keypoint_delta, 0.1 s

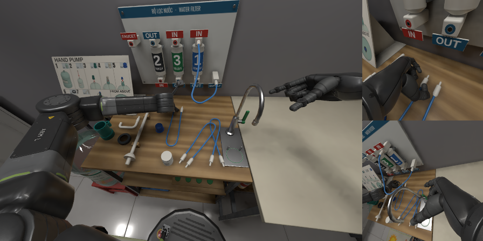R 281 237 278, -85 52 -3, 14 28 95, 72, tips 15 -12 123, 15 106 124, 6 44 74, -10 40 66, -21 39 60. L -70 456 499, 36 86 35, 69 0 -73, 20, tips 17 -22 106, 17 -72 108, 6 -43 74, -10 -40 66, -22 -39 60. Base. Head 18 39. Camera 481, -4 75 66, 100 6 0

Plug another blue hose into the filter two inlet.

R500500500500501504499498496t500500500i500500500m500500500r500500500l500500500 L503505500500501496494501502t501501500i500500500m500500500r500500500l500500501 B500500500
